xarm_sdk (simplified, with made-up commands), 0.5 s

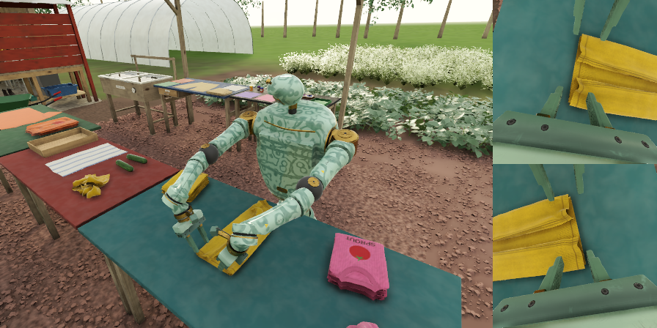R 657 -69 59, -6 42 -90, 100 1 -6, 44. L 664 63 61, -5 -44 -90, -100 1 5, 45. Base. Camera 1120 499 786, -70 -53 -48, -59 81 -2
right.set_servo_cartesian([657.3, -68.6, 59.0, -176.3, -25.0, 89.0])
right.set_gripper_position(339)
left.set_servo_cartesian([664.4, 63.3, 60.9, 177.0, -26.3, -89.5])
left.set_gripper_position(346)
base.move(0.0, 0.0, 0.0)

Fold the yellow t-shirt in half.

right.set_servo_cartesian([656.8, -69.2, 56.2, -176.6, -24.7, 89.2])
left.set_servo_cartesian([664.4, 63.6, 58.3, 177.3, -26.1, -89.4])
base.move(0.0, 0.1, 0.0)
